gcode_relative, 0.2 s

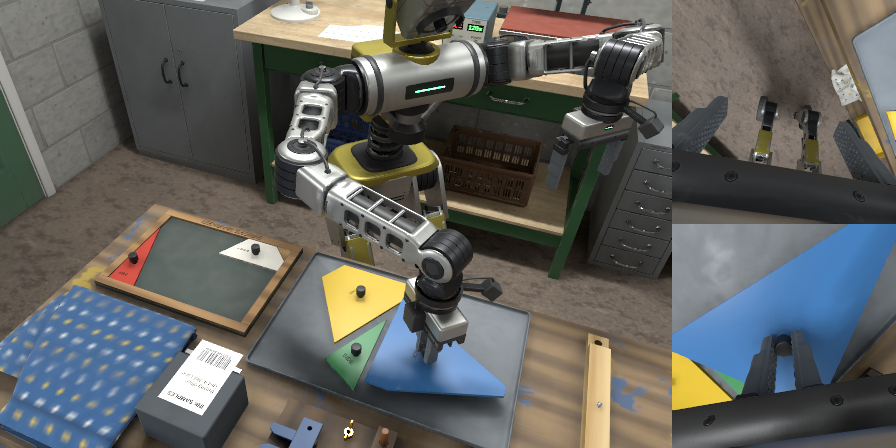R 575 -250 913, 0 0 -100, 100 -3 0, 17. L 452 113 1091, 0 0 -100, 0 -100 0, 110. Base. Camera 1020 -606 1627, -71 31 -63, 39 92 1

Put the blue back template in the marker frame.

T1 G91 G1 X-28.1 Y-19.5 Z12.0 A-0.1 B-0.1 C-5.1 S8.2
